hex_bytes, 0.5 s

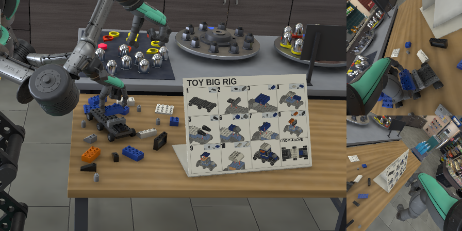R -19 552 1466, 0 100 0, 92 0 40, 36, tips 15 12 112, 15 82 114, 6 43 74, -10 40 66, -21 39 59. L -128 884 1741, 0 100 0, -83 0 -55, 39, tips 15 -10 124, 15 -82 125, 7 -45 63, -10 -43 56, -22 -42 51. Base. Camera 969, 4 46 89, 100 -8 0

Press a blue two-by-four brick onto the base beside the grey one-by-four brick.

8008008008008008009E18008008008008008008008008008008008008008008008137F492E800800800C0E800800800800800800800800800800800800800800800800800800
